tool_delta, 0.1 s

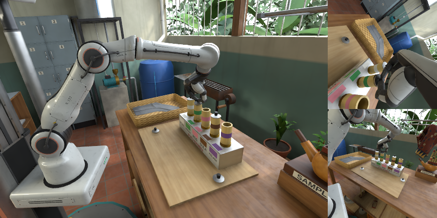R 156 357 853, 30 94 16, -49 0 87, 3, tips 24 46 155, 26 78 156, 9 64 89, -14 61 80, -31 60 73. Base. Camera 568, -3 42 91, 100 7 0

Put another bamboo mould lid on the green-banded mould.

R502501506500500500497t500503499i500497499m500500502r500499501l501499500 B500500500
